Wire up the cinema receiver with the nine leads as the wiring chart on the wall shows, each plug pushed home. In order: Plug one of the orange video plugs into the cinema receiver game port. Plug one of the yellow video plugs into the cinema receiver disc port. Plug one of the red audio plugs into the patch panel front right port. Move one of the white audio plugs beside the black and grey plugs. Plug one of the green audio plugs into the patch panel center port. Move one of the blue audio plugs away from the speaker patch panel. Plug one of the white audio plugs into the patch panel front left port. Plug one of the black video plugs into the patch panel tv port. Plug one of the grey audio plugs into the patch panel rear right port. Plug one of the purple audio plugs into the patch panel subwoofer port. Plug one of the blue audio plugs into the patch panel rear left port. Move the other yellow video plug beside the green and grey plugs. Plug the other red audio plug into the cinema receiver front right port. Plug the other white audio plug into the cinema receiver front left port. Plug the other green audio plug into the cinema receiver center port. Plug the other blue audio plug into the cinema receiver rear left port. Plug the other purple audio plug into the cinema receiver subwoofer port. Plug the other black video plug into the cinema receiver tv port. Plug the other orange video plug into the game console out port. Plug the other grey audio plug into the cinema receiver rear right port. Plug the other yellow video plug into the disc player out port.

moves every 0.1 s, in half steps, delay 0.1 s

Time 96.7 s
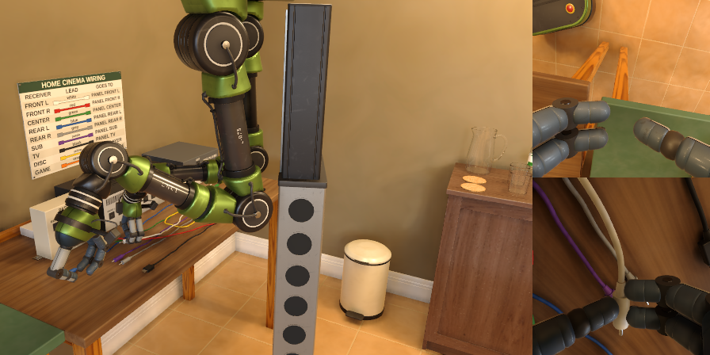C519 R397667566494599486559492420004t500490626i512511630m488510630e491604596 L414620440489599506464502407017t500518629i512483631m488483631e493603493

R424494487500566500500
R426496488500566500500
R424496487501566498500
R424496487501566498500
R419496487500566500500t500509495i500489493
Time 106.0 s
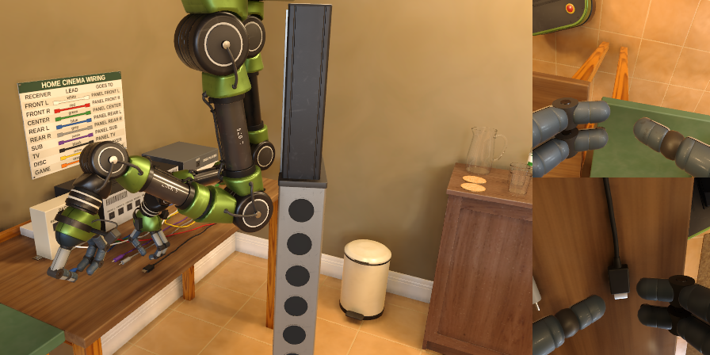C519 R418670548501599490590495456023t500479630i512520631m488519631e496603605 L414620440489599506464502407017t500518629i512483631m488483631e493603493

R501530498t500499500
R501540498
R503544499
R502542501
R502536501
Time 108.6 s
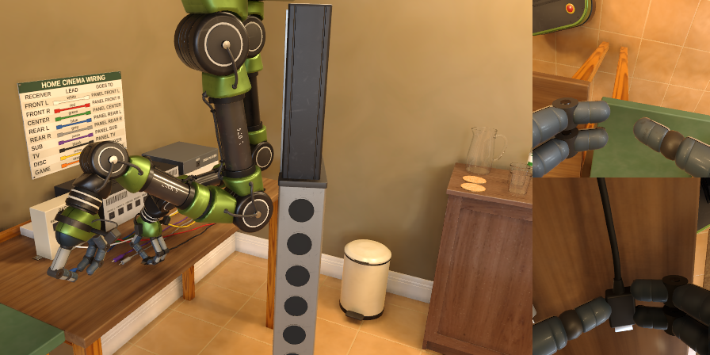C519 R418672548500599490586495449014t500484626i512515630m488516630e494603604 L414620440489599506464502407017t500518629i512483631m488483631e493603493

R471408528498560499500
R452426543498564499500
R438444557498564499500
R433460563498566499500
R430472566500566500500
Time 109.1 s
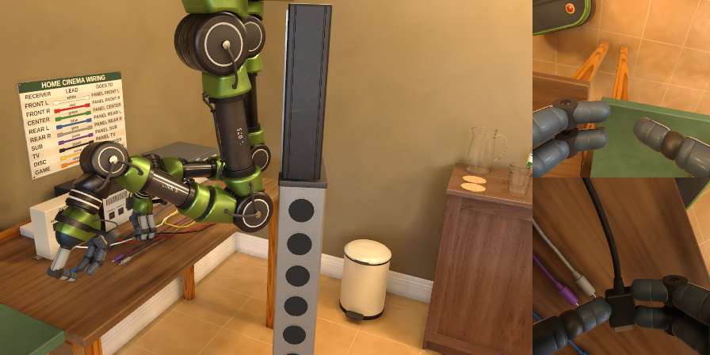C519 R410657555496599489559493419014t500484626i512515630m488516630e492604600 L414620440489599507464502407017t500518629i512483631m488483631e493603493

R430480566500566500500
R430484566500566500500t500516491m500485492
R429486567500566500500
R428486569500566500500
R427486571500566500500
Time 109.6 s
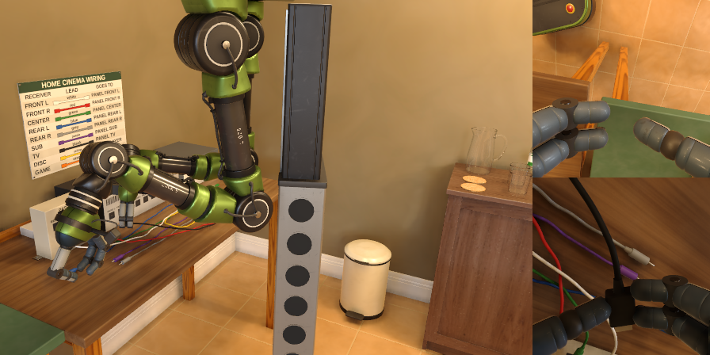C519 R396653568492599490518492402014t500484627i512515630m488516630e483605593 L414620440489599506464502407017t500518629i512483631m488483631e493603493

R422490571500566500500
R418494571500564500500
R414502569498562499500
R414508565498554499500
R421514557500542500500
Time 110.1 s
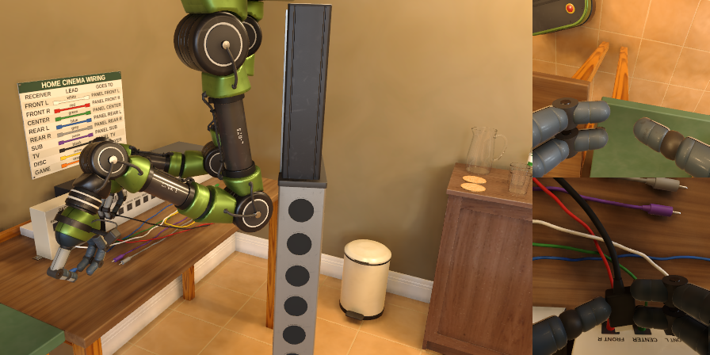C519 R379652581489599494474491404014t500484627i512515630m488516630e467604588 L414620440489599506464502407017t500518629i512483631m488483631e493603493

R430516546500530500500
R446516533
R462512523
hold
R492504507
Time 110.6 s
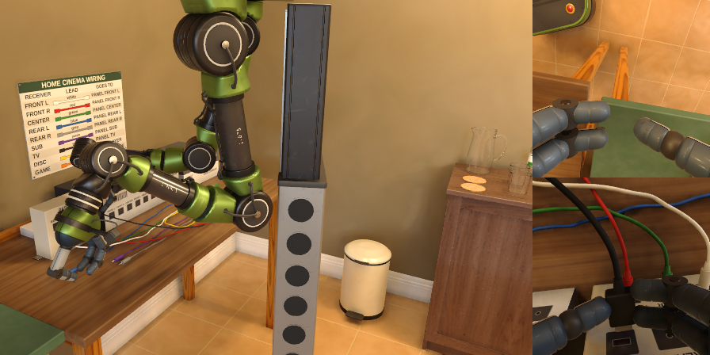C519 R367656589488599495458491410014t500484627i512515630m488516630e452600588 L414620440489599506464502407017t500518629i512483631m488483631e493603493

hold
hold
R500498500
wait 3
R499498502500502500500
R497498505499504497500
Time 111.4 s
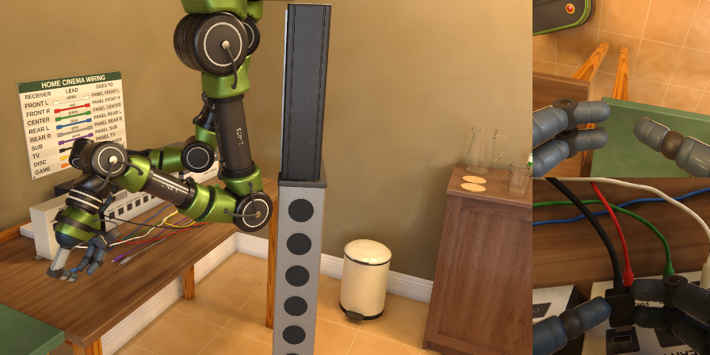C519 R366656590488599495458491410014t500484627i512515630m488516630e451600588 L414620440489599506464502407017t500518629i512483631m488483631e493603493

R495498506t500515492i500485491
R492498507497504496500
R492498507497504496500
R492498507
R490498506
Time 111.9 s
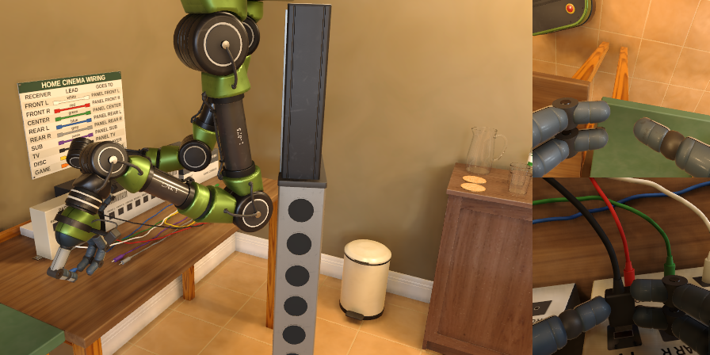C519 R365656591490599495456491411014t500484627i512515630m488515630e449599588 L414620440489599506464502407017t500518629i512483631m488483631e493603493

R491498505
R490498506
R488498505
R488498507
R485498508
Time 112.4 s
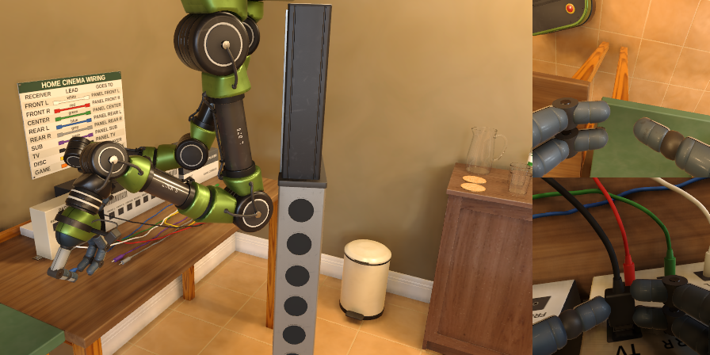C519 R363656592491599494455491411014t500484627i512515630m488515630e446598588 L414620440489599507464502407017t500518629i512483631m488483631e493603493

R482498509
R481498511
R479498512
R479500512
R484498510t500517489i500486492
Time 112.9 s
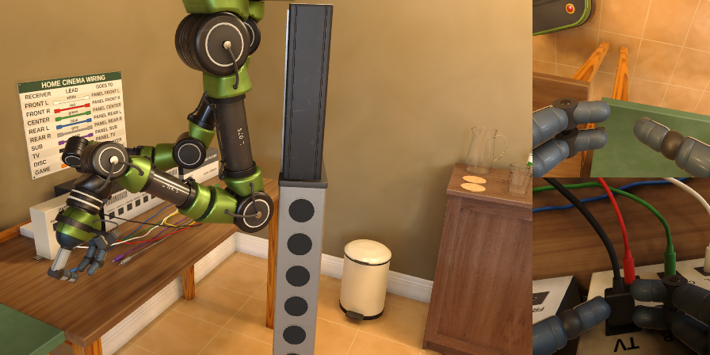C519 R362656592491599494456491411014t500484627i512515630m488515630e444597589 L414620440489599507464502407017t500518629i512483631m488483631e493603493

R488498507
R493498505
R496498503
R500498500
hold
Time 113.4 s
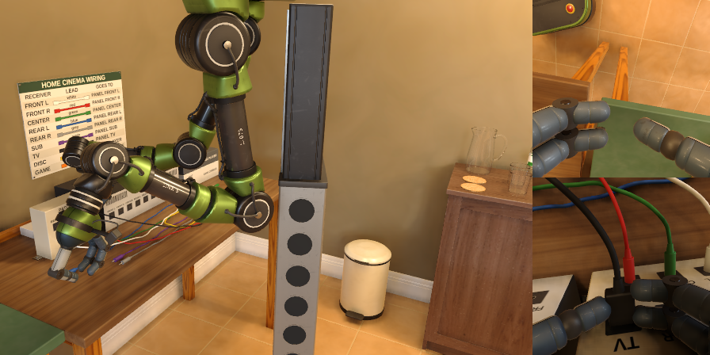C519 R362656592490599494456491411014t500484627i512515630m488515630e445597589 L414620440489599507464502407017t500518629i512483631m488483631e493603493

R499498502
hold
hold
R502498501500500500500
hold
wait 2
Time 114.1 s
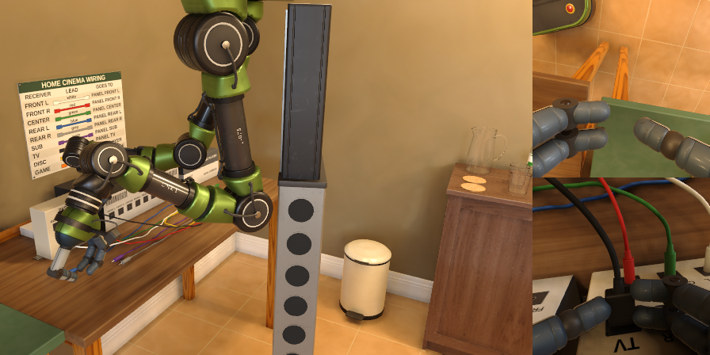C519 R362656592490599494456491411014t500484627i512515630m488515630e446597589 L414620440489599506464502407017t500518629i512483631m488483631e493603493

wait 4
Rt500514492i500488494m500488494
Rt500505497i500495498m500495498
Rt500499500i500501500m500501500
Rt500498500i500502500m500502500
Rt500497500i500503500m500503500
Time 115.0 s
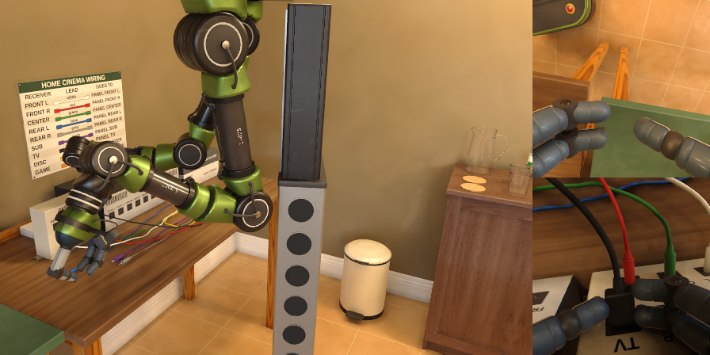C519 R362656592490599494456491411017t500482627i512517630m488517630e446597589 L414620440489599506464502407017t500518629i512483631m488483631e493603493

Rt500497500i500503500m500504500
Rt500494501i500505500m500506500
Rt500496502i500505500m500507500
Rm500506500
hold
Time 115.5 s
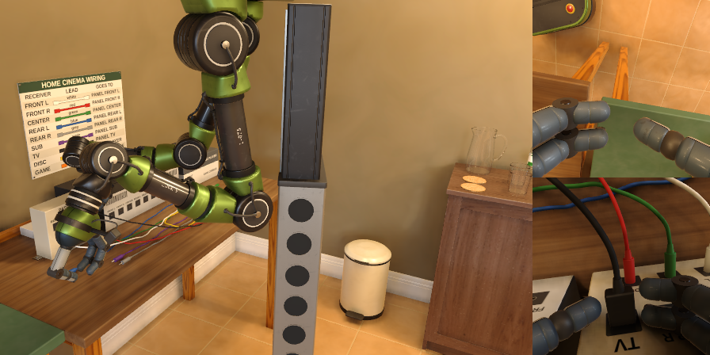C519 R362656592490599494456491411029t500476628i512522630m488523630e446597589 L414620440489599506464502407017t500518629i512483631m488483631e493603493

R503498499m500503500
R512494495
R524486487
R544478479500490500500m500499500
R561470472500478500500m500498500
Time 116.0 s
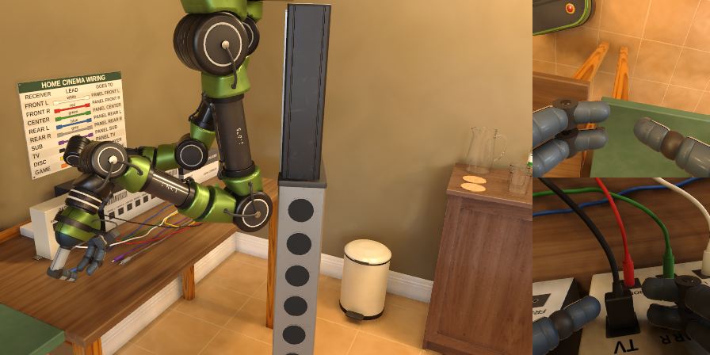C519 R364655591490599494456491411032t500476629i512523630m488526630e447598588 L414620440489599506464502407017t500518629i512483631m488483631e493603493

R572466467499458502500m500497500
R577464462501442503500
R575476457501432503500
R570490450501426503500
R561506445500422504500
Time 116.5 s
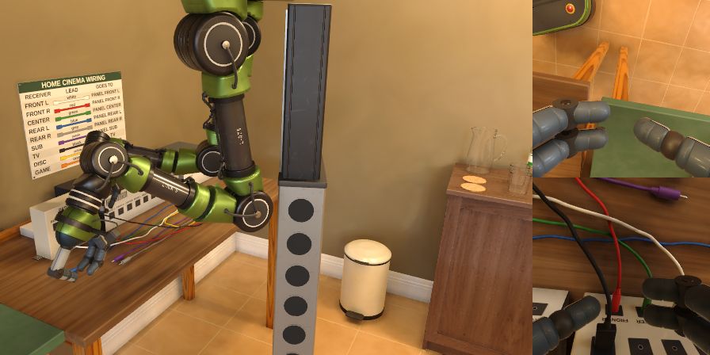C519 R377649584491599492487491401030t500476629i512523630m488523630e462603588 L414620440489599506464502407017t500518629i512483631m488483631e493603493

R554516444500420504500
R550524444500420504500
R545530444500422504500
R543536445498422504500
R542544447498422504500
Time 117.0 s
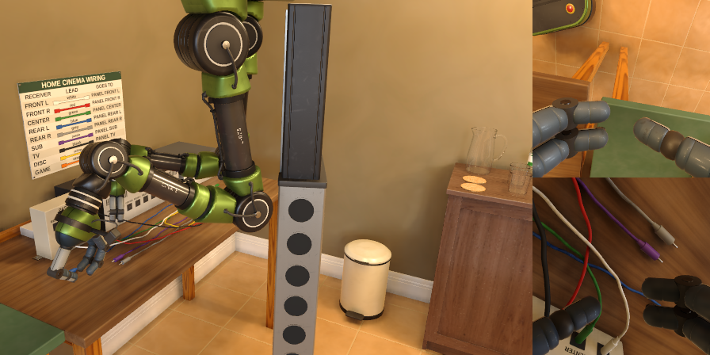C519 R387653573494599488540491409030t500476629i512523630m488523630e477605591 L414620440489599506464502407017t500518629i512483631m488483631e493603493

R541550449498424504500
R537554452500426504500
R534554454500434504500
R530554461498442504500
R527548469498456504500
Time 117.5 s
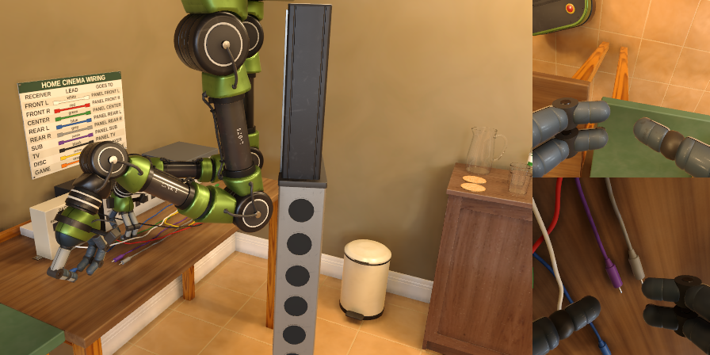C519 R394663563499599487579492439030t500476629i512523630m488523630e487605594 L414620440489599506464502407017t500518629i512483631m488483631e493603493

R521540475498466504500
R514528485499478502500
hold
hold
hold
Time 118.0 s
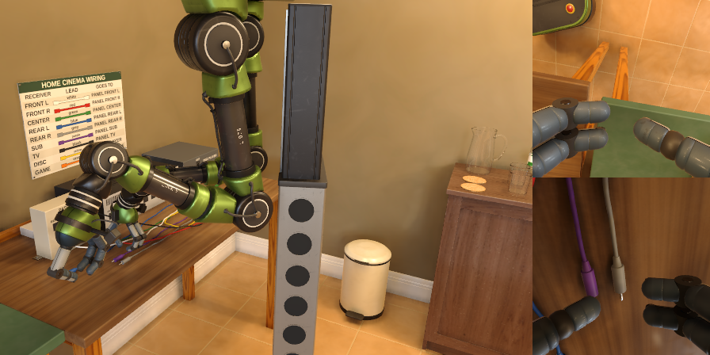C519 R398670559501599486589493456030t500476629i512523630m488523630e490605596 L414620440489599506464502407017t500518629i512483631m488483631e493603493

hold
R503512499t500503500i500497500m500497500
R505524498t500504500i500495500m500495500
R505536498t500504500
R505540498t500502500i500499500m500499500
R505538498t500505498i500497499m500497499
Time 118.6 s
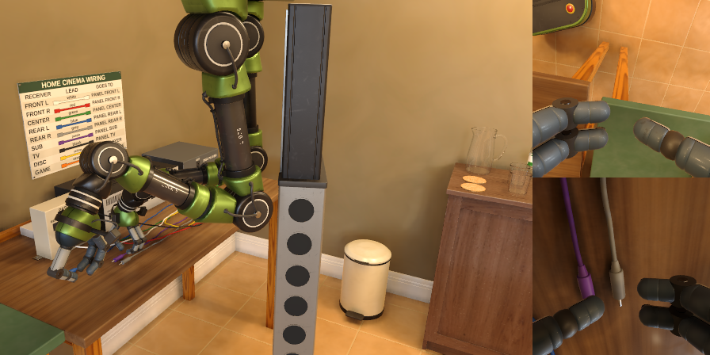C519 R398673558501599486590493456023t500479629i512520630m488520630e490605596 L414620440489599506464502407017t500518629i512483631m488483631e493603493

R504534500t500502500i500498500m500498500
R502526501t500505498i500495499m500496499
R504520502t500500502i500499501m500499501
R506510496t500504498i500497499m500497499
R513506495t500498502i500501501m500501501
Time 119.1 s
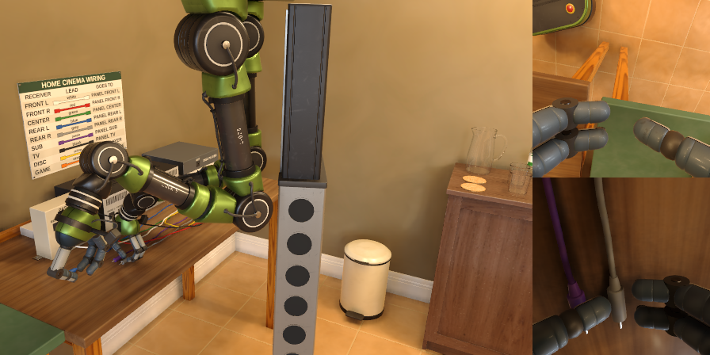C519 R398679558501599486590493456015t500484628i512516630m488516630e489605596 L414620440489599506464502407017t500518629i512483631m488483631e493603493

R517502493t500498501
R517500493
R508500497
R499502502
R494502504
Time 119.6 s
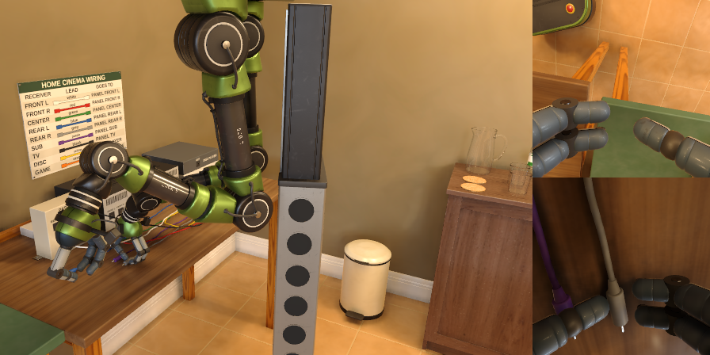C519 R401680557501599486589493456017t500482629i512517631m488517631e490604597 L414620440489599506464502407017t500518629i512483631m488483631e493603493

R494504504
R496504503
R499504502t500498501
R501504503
Rt500497502
Rt500496503
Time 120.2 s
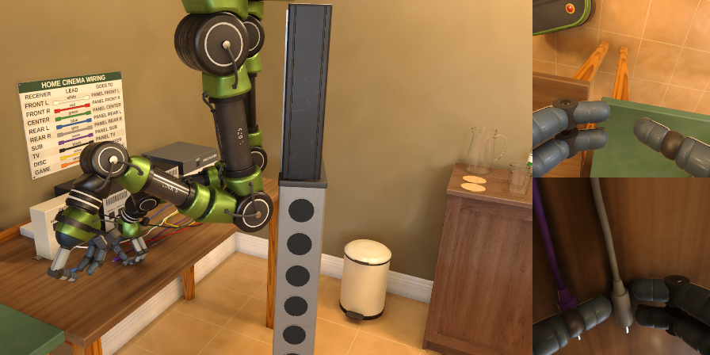C519 R399680558500599486590493456016t500484628i512517631m488517631e490605596 L414620440489599507464502407017t500518629i512483631m488483631e493603493

hold
Rt500495503
Rt500495503
Rt500501503i500496500m500496500
R502506501t500503502i500495500m500495500
R502508501t500504501i500495500m500495500
Rt500504500i500495500m500495500
Rt500499500i500499499m500500499
Rt500506496i500494496m500494496
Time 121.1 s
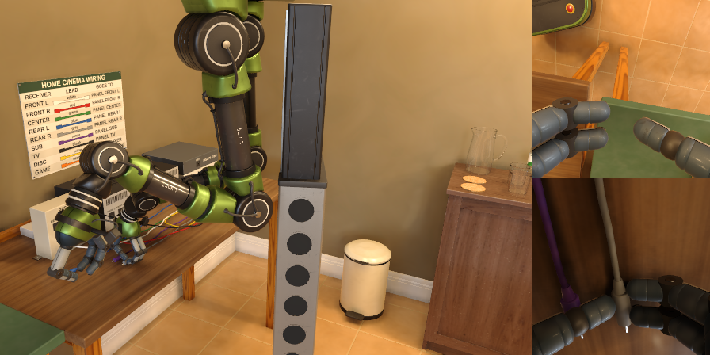C519 R399680558500599486590494456008t500487629i512512631m488513631e489605596 L414620440489599506464502407017t500518629i512483631m488483631e493603493

R504506500t500513491i500489493m500489493
R504494500t500518487i500485491m500485491
R504476502t500516489i500486492m500486492
R502452501500512500500t500513492i500487493m500487493
R502434501500526500500t500509496i500489494m500490495
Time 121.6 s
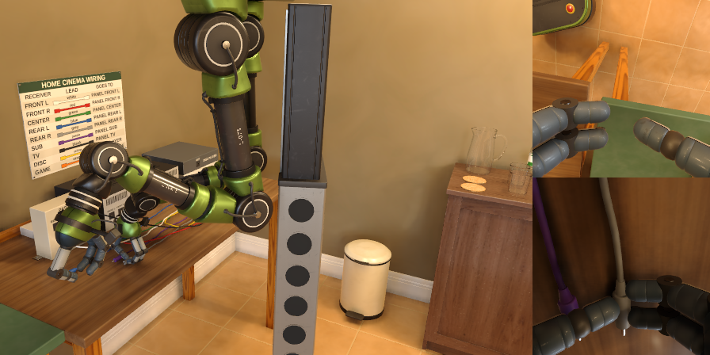C519 R399680558501599486590493456004t500490626i512512630m488511629e490605596 L414620440489599506464502407017t500518629i512483631m488483631e493603493

R503420499498544499500t500508496m500491495
R500414500498556499500
R491414505498564499500t500511494i500488493m500489494
R480422513500568500500t500513492i500486492m500488493
R467434522501570498500t500514491i500485491m500486492
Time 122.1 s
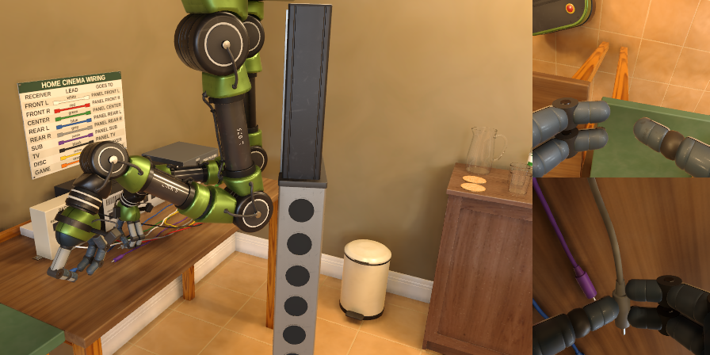C519 R399665558497599485574492433005t500490627i512512630m488511630e489605596 L414620440489599506464502407017t500518629i512483631m488483631e493603493

R454448529501570498500
R446460533501570498500t500515491i500484490m500486491
R442468536501570498500
R438474539500570500500t500512494i500487492m500488493
R438480540500570500500t500510495i500488493m500489494
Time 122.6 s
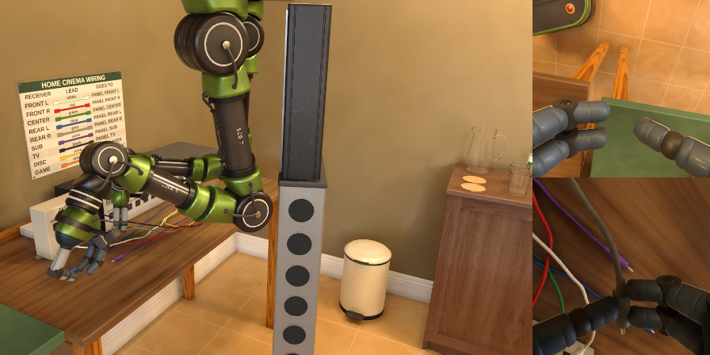C519 R390655563491599488535492407004t500490626i512511630m488511630e479605591 L414620440489599506464502407017t500518629i512483631m488483631e493603493

R435484541500570500500t500509496m500490494
R432486542501568498500t500510495
R429490543501566498500t500511494m500489493
R427496544501562498500
R430506541500552500500t500510494
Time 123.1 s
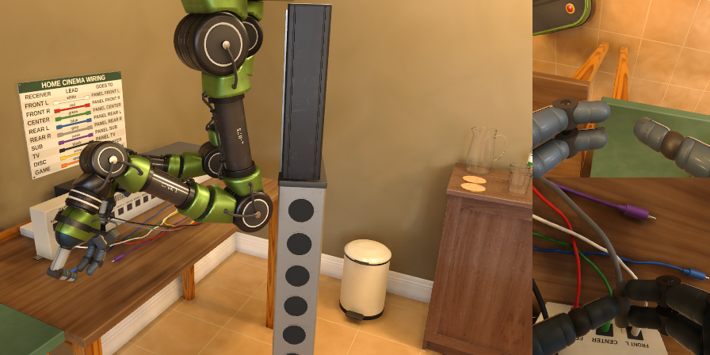C519 R377652571487599493489491401004t500489628i512511630m488511630e463603586 L414620440489599506464502407017t500518629i512483631m488483631e493603493

R434512539500538500500
R446516531500524500500
R460516523t500511494
R478512513
Rt500510494
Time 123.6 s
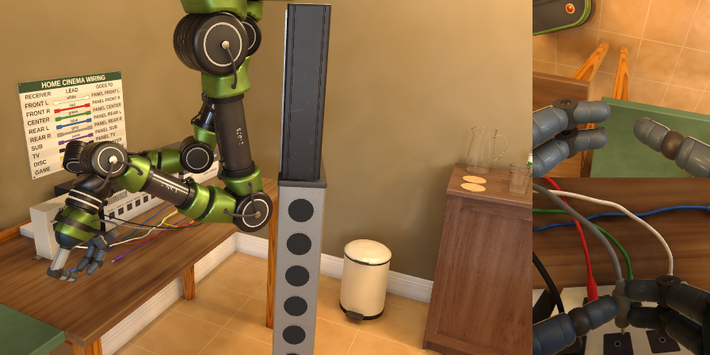C519 R364655578486599496464492407004t500489628i512511630m488511630e450599584 L414620440489599506464502407017t500518629i512483631m488483631e493603493

hold
R501500503
hold
hold
hold
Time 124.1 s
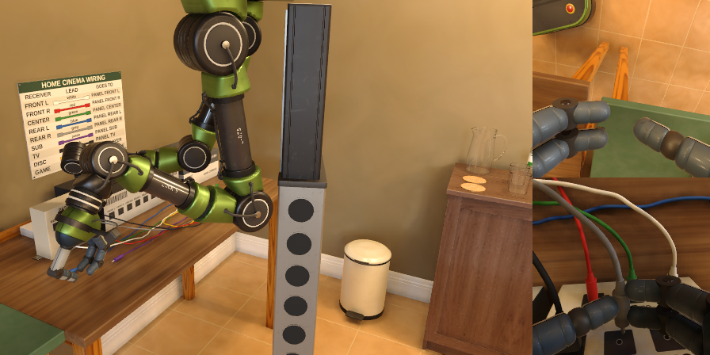C519 R363656579486599496463492407005t500489628i512511630m488511630e448598584 L414620440489599506464502407017t500518629i512483631m488483631e493603493

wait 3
R498498504498502499500
R495498506498504499500
R494498508499504497500
R492500507499504497500
R492500507
R489498508
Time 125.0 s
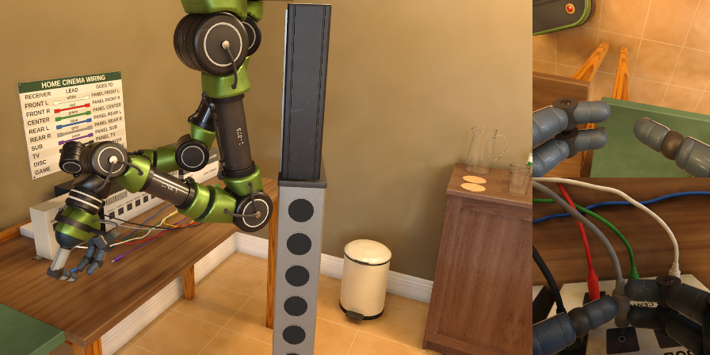C519 R362656580487599496461491408005t500489628i512511630m488511630e447598585 L414620440489599506464502407017t500518629i512483631m488483631e493603493

R489498508
R489498508
R490498506
R490498506t500510495
R488498507t500512493i500487491m500487491
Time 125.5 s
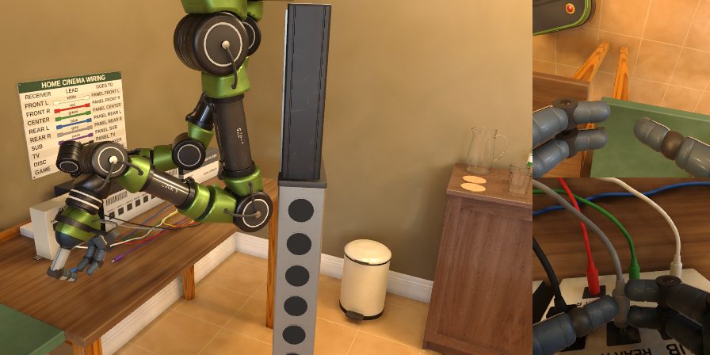C519 R360656581488599496461491408005t500489628i512511630m488511630e444597585 L414620440489599506464502407017t500518629i512483631m488483631e493603493

R485498508t500514491i500485490m500486490
R484498510t500515491i500484490m500485490
R484498510
R483498512
R480498513
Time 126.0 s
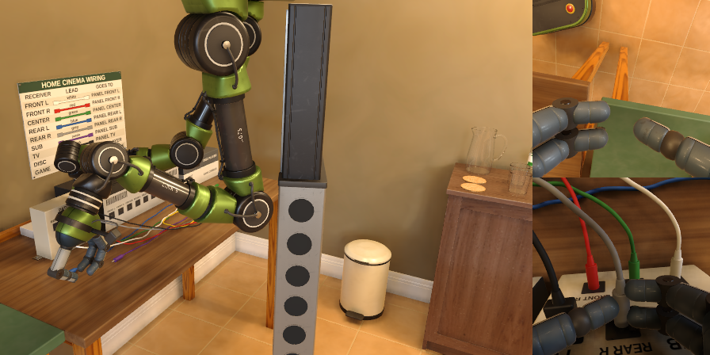C519 R358656582488599496461492408004t500490627i512511630m488511630e442596585 L414620440489599507464502407017t500518629i512483631m488483631e493603493

R479498512
hold
R487498509t500516488i500485491m500486491
R490498506
R496498504
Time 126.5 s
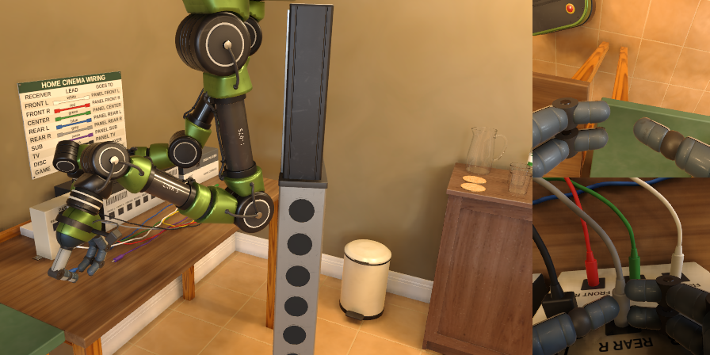C519 R357656583488599496461492408004t500490627i512511630m488511630e441595585 L415620440488599507464502407017t500518629i512483631m488483631e493603493

R499498502
R500498500
hold
R499498502
hold
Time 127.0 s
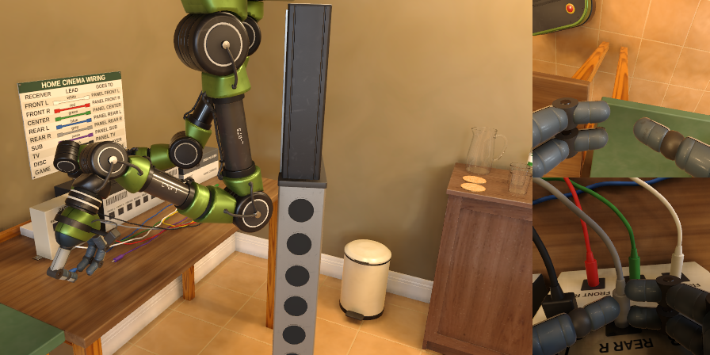C519 R357656582488599496461491408004t500490627i512511630m488511630e442596585 L414620440489599507464502407017t500518629i512483631m488483631e493603493

hold
R502498501
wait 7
Rt500512492i500488493m500488493
Rt500505497i500495498m500495498
Rt500499500i500501500m500501500
Rt500498500i500502500m500502500
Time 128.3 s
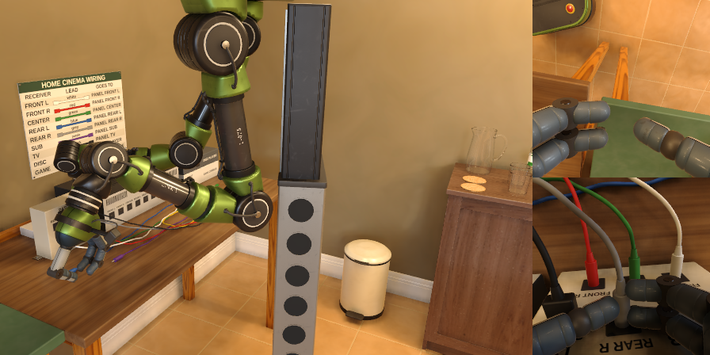C519 R357656582488599496461491408005t500489627i512512631m488511630e442596585 L414620440489599506464502407017t500518629i512483631m488483631e493603493

R502500501t500497500i500503500m500503500
Rt500497500i500503500m500504500
Rt500493501i500507500m500506500
Rt500493502i500505500
hold
Rt500496502m500502500
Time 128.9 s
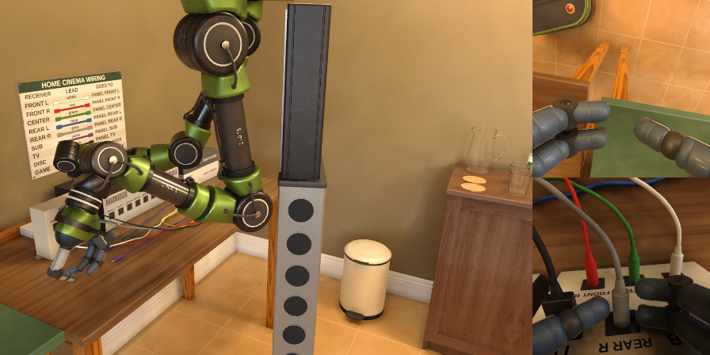C519 R357656582488599496461491408019t500482628i512519631m488518630e442596585 L414620440489599507464502407017t500518629i512483631m488483631e493603493

R504498502t500496502
R509488500t500496502
R516476495t500496502
R531464486499490502500
R542458478499478502500t500500501
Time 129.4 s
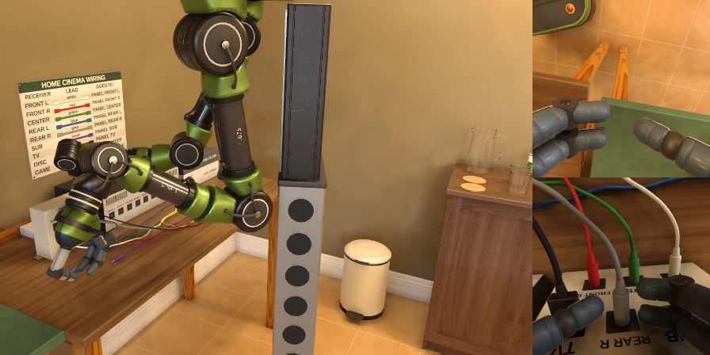C519 R359654582488599496461492408024t500478630i512519631m488519631e443596585 L414620440489599506464502407017t500518629i512483631m488483631e493603493

R557468470499460502500t500501500
R567484464500446500500t500502499
R571498461500434500500
R568508462502428501500
R564514465501424503500
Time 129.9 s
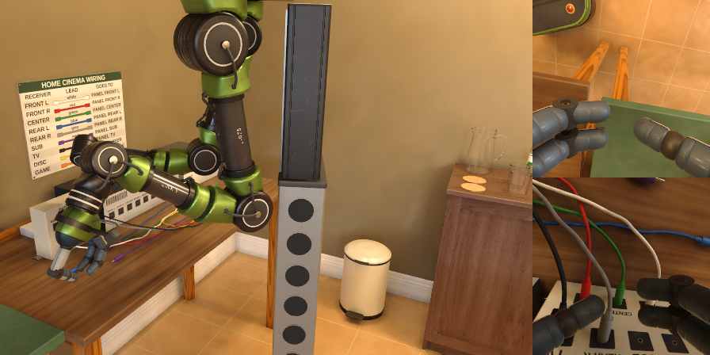C519 R370650575489599492491491401023t500479630i512520631m488520631e456601585 L414620440489599507464502407017t500518629i512483631m488483631e493603493

R562516466501424503500
R561518468499424502500
R559522467499424502500
R556528468499424502500
R554534469501424503500
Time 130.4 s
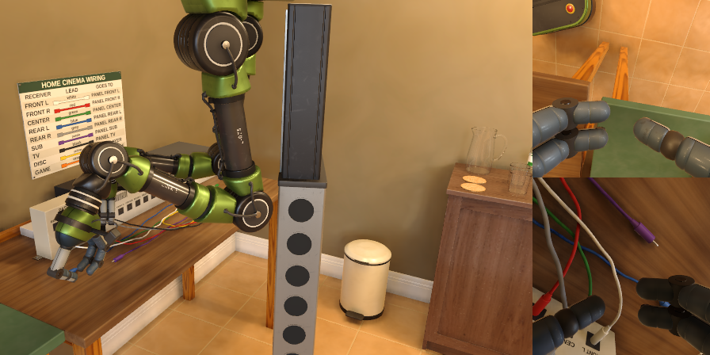C519 R382653568493599488542492410023t500479629i512520631m488520631e472604589 L414620440489599506464502407017t500518629i512483631m488483631e493603493

R546544471499426502500
R539552475499428502500
R530556479499436502500
R521556486499446502500
R512550490499456502500
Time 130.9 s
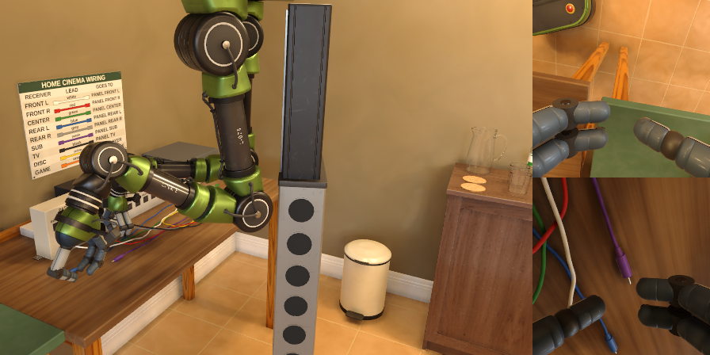C519 R390663563499599486580492440023t500479629i512520631m488520631e483605593 L414620440489599506464502407017t500518629i512483631m488483631e493603493

R507544495499468502500
R504530497499480502500
hold
R500506500499496502500
hold
